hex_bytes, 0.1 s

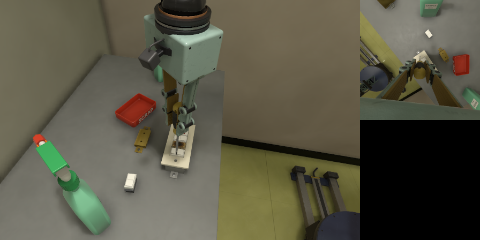R 13 387 350, 1 100 0, -61 1 79, 31. Base. Camera 631, 4 74 67, 100 -5 0

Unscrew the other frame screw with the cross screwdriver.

80280D8048087FE9F1FFB800800800
